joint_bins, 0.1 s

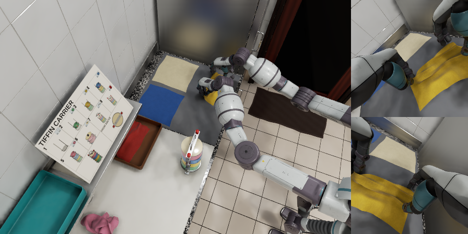R joints 79 21 -20 62 25 -73 8, 988 -315 45, -2 1 -100, 100 -2 -2, 57, tips 21 19 153, 30 97 155, 6 97 155. L joints 100 3 -76 53 40 -63 50, 976 -129 50, 4 1 -100, -100 8 -3, 0, tips 22 -48 152, 31 -62 155, 7 -60 153. Torso joints 448. Base. Camera 495 832 1519, 30 -41 -86, -80 -60 0

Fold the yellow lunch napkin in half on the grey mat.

130 127 128 122 128 131 125 124 128 128 128 128 128 128 128 128 128 128 128 128 128 128 128 128 0 128 128 128 128 128 128 128 128 128 128 128 128 128
